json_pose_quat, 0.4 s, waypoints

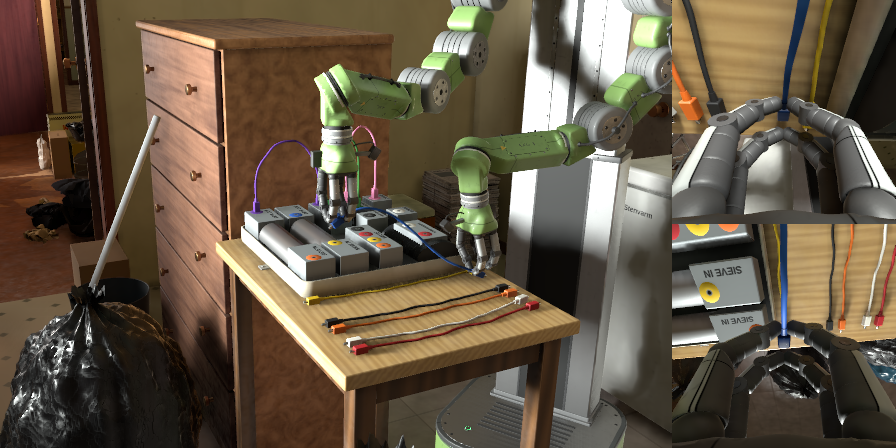R 619 -244 186, 0 0 -100, 58 82 0, 3, tips 19 -9 146, 18 10 146, -18 5 146, -18 -6 145. L 340 -47 31, -14 8 -99, -50 -87 0, 3, tips 18 9 146, 18 -9 146, -18 -6 146, -18 5 146. Base. Camera 1800 549 636, -79 -53 -31, -56 83 0
{"right": {"position": [0.619, -0.244, 0.186], "rotation": [0.001, -0.304, -0.953, 0.000], "gripper": 0.003, "thumb": [0.019, -0.009, 0.146], "index": [0.018, 0.010, 0.146], "middle": [-0.018, 0.005, 0.146], "ring": [-0.018, -0.006, 0.145]}, "left": {"position": [0.340, -0.047, 0.031], "rotation": [0.019, -0.963, 0.258, 0.078], "gripper": 0.003, "thumb": [0.018, 0.009, 0.146], "index": [0.018, -0.009, 0.146], "middle": [-0.018, -0.006, 0.146], "ring": [-0.018, 0.005, 0.146]}, "base": [0.000, 0.000, 0.000]}

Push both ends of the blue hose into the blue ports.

{"right": {"position": [0.618, -0.242, 0.191], "rotation": [0.006, -0.325, -0.946, -0.005], "gripper": 0.000, "thumb": [0.019, -0.001, 0.143], "index": [0.018, -0.002, 0.141], "middle": [-0.018, -0.004, 0.141], "ring": [-0.018, 0.004, 0.141]}, "left": {"position": [0.344, -0.044, 0.068], "rotation": [-0.008, -0.963, 0.267, -0.018], "gripper": 0.000, "thumb": [0.018, 0.000, 0.142], "index": [0.018, 0.003, 0.141], "middle": [-0.018, 0.004, 0.141], "ring": [-0.018, -0.005, 0.141]}}
